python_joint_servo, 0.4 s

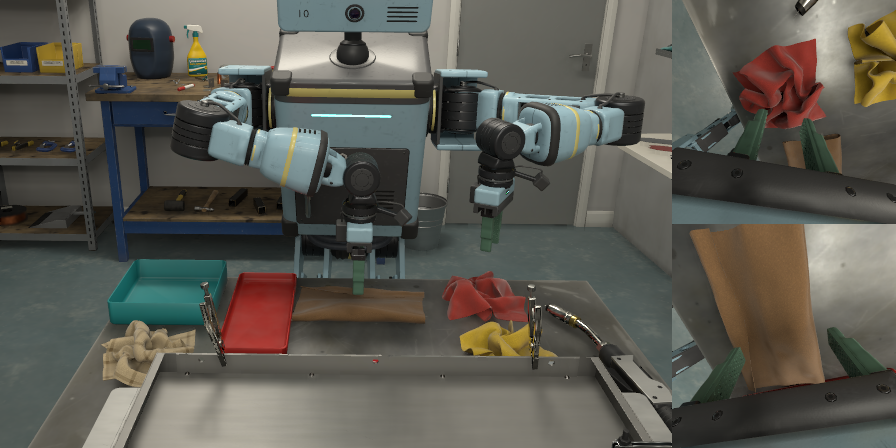R joints 117 9 -104 104 -89 76 3, 397 21 79, 1 0 -100, 100 0 1, 98. L joints 119 69 -96 136 -88 88 -51, 348 282 139, 0 0 -100, 89 -46 0, 40. Torso joints 446. Base. Camera 1607 13 659, -93 -3 -36, -3 100 1
right.servo_j([2.040, 0.163, -1.819, 1.808, -1.547, 1.327, 0.057])
right.gripper.move(0.098)
left.servo_j([2.070, 1.204, -1.674, 2.368, -1.542, 1.543, -0.885])
left.gripper.move(0.040)
torso.move(0.446)
base.move(0.000, 0.000, 0.000)

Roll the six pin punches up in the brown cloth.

right.servo_j([1.975, 0.111, -1.858, 1.736, -1.607, 1.286, 0.054])
